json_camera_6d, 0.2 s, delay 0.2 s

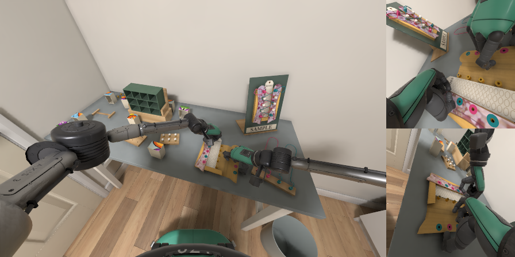R 181 166 583, -2 63 78, -68 -58 45, 33, tips 16 13 109, 16 79 109, 6 43 74, -10 40 66, -21 39 59. L 100 73 676, 2 65 76, -87 38 -31, 0, tips 16 -38 101, 19 -56 104, 6 -43 72, -10 -40 64, -22 -40 59. Base. Head 0 41. Camera 538, 0 -70 -72
{"right": {"position": [0.181, 0.166, 0.583], "rotation": [-0.731, 0.519, -0.443, -0.681, -0.580, 0.447], "gripper": 0.033, "thumb": [0.016, 0.013, 0.109], "index": [0.016, 0.079, 0.109], "middle": [0.006, 0.043, 0.074], "ring": [-0.010, 0.040, 0.066], "little": [-0.021, 0.039, 0.059]}, "left": {"position": [0.100, 0.073, 0.676], "rotation": [0.492, 0.651, -0.578, -0.870, 0.385, -0.307], "gripper": 0.000, "thumb": [0.016, -0.038, 0.101], "index": [0.019, -0.056, 0.104], "middle": [0.006, -0.043, 0.072], "ring": [-0.010, -0.040, 0.064], "little": [-0.022, -0.040, 0.059]}, "base": [0.000, 0.000, 0.000], "head": [0.000, 0.720]}

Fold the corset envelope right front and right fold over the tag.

{"right": {"position": [0.176, 0.161, 0.585], "rotation": [-0.733, 0.514, -0.446, -0.680, -0.582, 0.446], "gripper": 0.018, "thumb": [0.019, 0.020, 0.107], "index": [0.016, 0.080, 0.110], "middle": [0.006, 0.043, 0.074], "ring": [-0.010, 0.040, 0.066], "little": [-0.022, 0.039, 0.059]}, "left": {"position": [0.096, 0.090, 0.691], "rotation": [0.500, 0.643, -0.581, -0.866, 0.387, -0.316], "gripper": 0.003, "thumb": [0.018, -0.033, 0.106], "index": [0.018, -0.060, 0.108], "middle": [0.006, -0.043, 0.072], "ring": [-0.010, -0.040, 0.064], "little": [-0.021, -0.040, 0.059]}, "base": [0.000, 0.000, 0.000], "head": [-0.001, 0.719]}
